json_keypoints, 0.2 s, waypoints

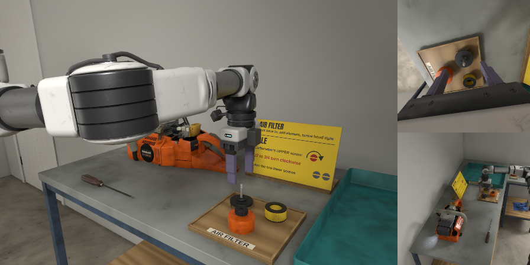R 750 -135 100, 0 0 -100, 92 39 0, 74. Base. Camera 356 -638 364, 47 85 -24, 87 -49 -4
{"arm": {"points": [749.8, -134.5, 220.5, 706.5, -152.9, 100.5, 793.3, -116.7, 100.4]}, "base": [0.0, 0.0, 0.000]}

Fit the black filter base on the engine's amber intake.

{"arm": {"points": [749.9, -134.2, 220.2, 706.6, -152.7, 100.2, 793.3, -116.5, 100.1]}, "base": [-0.1, 0.0, 0.000]}
